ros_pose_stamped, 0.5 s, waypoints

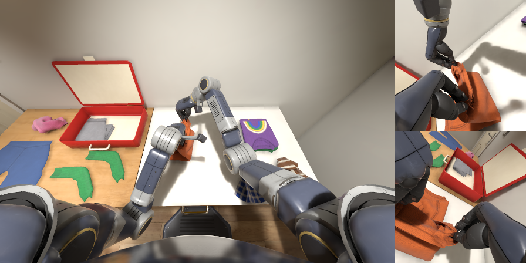R 566 69 901, 0 2 -100, 17 99 2, 0, tips 15 41 125, 23 52 126, 4 48 125, -13 47 121, -27 49 109. L 423 72 911, 4 0 -100, -100 0 -4, 0, tips 14 -38 125, 22 -51 126, 5 -52 126, -13 -47 122, -28 -49 110. Base. Head 0 54. Camera 106 1 1430, 58 0 -81, 0 -100 0
right_pose: {position: {x: 0.5662, y: 0.0692, z: 0.9012}, orientation: {x: 0.086, y: 0.996, z: 0.009, w: 0.001}}
right_gripper: {position: 0.0000}
right_thumb: {thumb_x: 0.0149, thumb_y: 0.0410, thumb_z: 0.1247}
right_index: {index_x: 0.0225, index_y: 0.0518, index_z: 0.1262}
right_middle: {middle_x: 0.0042, middle_y: 0.0481, middle_z: 0.1254}
right_ring: {ring_x: -0.0127, ring_y: 0.0467, ring_z: 0.1215}
right_little: {little_x: -0.0274, little_y: 0.0490, little_z: 0.1095}
left_pose: {position: {x: 0.4229, y: 0.0720, z: 0.9106}, orientation: {x: -0.707, y: 0.707, z: -0.013, w: 0.013}}
left_gripper: {position: 0.0000}
left_thumb: {thumb_x: 0.0145, thumb_y: -0.0378, thumb_z: 0.1248}
left_index: {index_x: 0.0219, index_y: -0.0506, index_z: 0.1258}
left_middle: {middle_x: 0.0049, middle_y: -0.0523, middle_z: 0.1261}
left_ring: {ring_x: -0.0125, ring_y: -0.0471, ring_z: 0.1216}
left_little: {little_x: -0.0277, little_y: -0.0488, little_z: 0.1095}
base: {forward: 0.0000, left: 0.0000, turn_left: 0.000}
head: {pan: 0.001, tilt: 0.950}

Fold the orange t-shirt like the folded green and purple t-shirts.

right_pose: {position: {x: 0.5656, y: 0.1245, z: 0.8777}, orientation: {x: 0.085, y: 0.996, z: 0.022, w: 0.003}}
right_thumb: {thumb_x: 0.0206, thumb_y: 0.0798, thumb_z: 0.1028}
right_index: {index_x: 0.0180, index_y: 0.0275, index_z: 0.1140}
right_middle: {middle_x: 0.0055, middle_y: 0.0371, middle_z: 0.1193}
right_ring: {ring_x: -0.0126, ring_y: 0.0474, ring_z: 0.1215}
right_little: {little_x: -0.0275, little_y: 0.0492, little_z: 0.1094}
left_pose: {position: {x: 0.4223, y: 0.1330, z: 0.8857}, orientation: {x: -0.707, y: 0.707, z: -0.012, w: 0.014}}
left_thumb: {thumb_x: 0.0204, thumb_y: -0.0766, thumb_z: 0.1044}
left_index: {index_x: 0.0182, index_y: -0.0278, index_z: 0.1148}
left_middle: {middle_x: 0.0047, middle_y: -0.0415, middle_z: 0.1201}
left_ring: {ring_x: -0.0124, ring_y: -0.0474, ring_z: 0.1212}
left_little: {little_x: -0.0277, little_y: -0.0491, little_z: 0.1095}
head: {pan: 0.003, tilt: 0.950}
